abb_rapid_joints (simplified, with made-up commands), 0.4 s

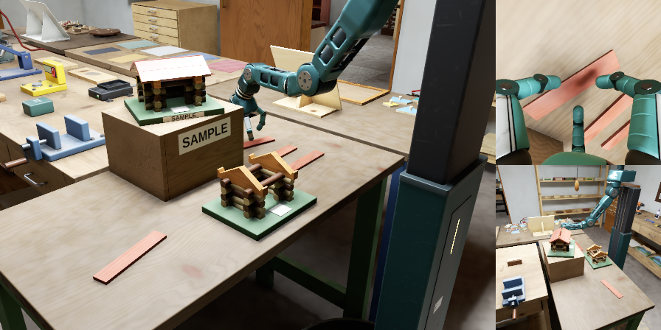R joints 8 29 60 6 -54 148, 587 -96 43, -5 -24 -97, -95 -29 12, 57, tips 0 -37 143, 32 18 143, -32 19 143. Torso joints 824. Base. Camera -440 992 648, 62 -65 -44, -72 -69 1
MoveAbsJ [7.8,28.8,59.9,5.7,-54.3,148.0], v10, fine, tool0;
g_MoveTo 57.5;
Set_thumb [0.0,-37.1,143.3];
Set_index [32.0,18.5,143.4];
Set_middle [-32.1,18.5,143.5];
Set_torso [823.9];
Set_base [0.0,0.0,0.0];

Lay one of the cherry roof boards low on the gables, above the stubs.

MoveAbsJ [8.6,28.7,55.2,6.7,-49.6,146.2], v60, fine, tool0;
g_MoveTo 57.7;
Set_thumb [0.0,-37.6,143.5];
Set_index [32.3,18.5,143.5];
Set_middle [-32.5,18.6,143.6];
